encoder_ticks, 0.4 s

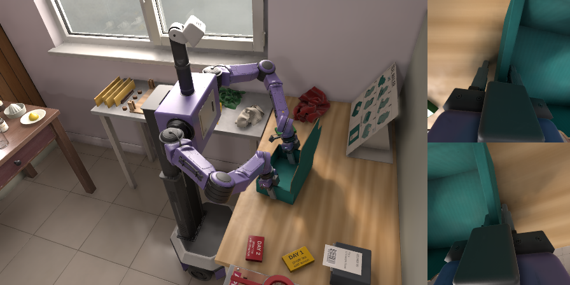R joints 86 38 65 114 -99 -81 122, 450 -123 22, 28 -6 -96, -22 -98 0, 15. L joints 83 41 71 104 -97 -70 79, 505 132 21, 27 -6 -96, -22 -98 0, 44. Torso joints 825. Base. Camera 611 -1069 1219, -31 68 -66, 94 32 -11
3032,2478,2786,3343,921,1129,3437,15,2987,2517,2856,3234,943,1248,2950,44,825,0,0,2048

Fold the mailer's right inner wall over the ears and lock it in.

3006,2462,2774,3315,882,1152,3439,44,2975,2519,2852,3229,913,1268,2951,44,823,0,0,2048
